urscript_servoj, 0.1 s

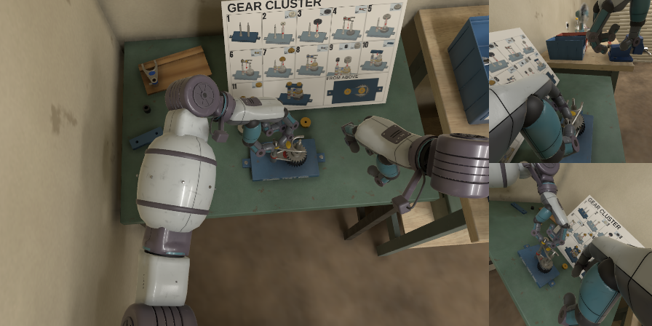R joints 82 58 -87 127 47 -66 59, 575 -148 1059, -1 0 -100, 96 29 -1, 20, tips 25 30 134, 26 86 135, 9 54 93. L joints 52 16 -34 69 82 -89 -34, 685 -4 965, -43 -21 -88, -31 95 -8, 3, tips 24 -41 133, 27 -72 136, 9 -55 79. Torso joints 569. Camera 369 153 1849, 32 -8 -95, -26 -97 -1
servoj([1.4365, 1.0126, -1.5182, 2.2080, 0.8284, -1.1537, 1.0374]) # right
rq_move(212) # right
set_thumb([0.025, 0.030, 0.134]) # right
set_index([0.026, 0.086, 0.135]) # right
set_middle([0.009, 0.054, 0.093]) # right
servoj([0.9095, 0.2718, -0.5886, 1.2082, 1.4317, -1.5533, -0.5914]) # left
rq_move(250) # left
set_thumb([0.024, -0.041, 0.133]) # left
set_index([0.027, -0.072, 0.136]) # left
set_middle([0.009, -0.055, 0.079]) # left
set_torso([0.569])

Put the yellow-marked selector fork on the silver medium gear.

servoj([1.4365, 1.0131, -1.5180, 2.2092, 0.8275, -1.1538, 1.0380]) # right
rq_move(211) # right
servoj([0.9015, 0.2689, -0.5904, 1.1952, 1.4271, -1.5441, -0.6095]) # left
rq_move(255) # left
set_thumb([0.026, -0.053, 0.128]) # left
set_index([0.029, -0.060, 0.129]) # left
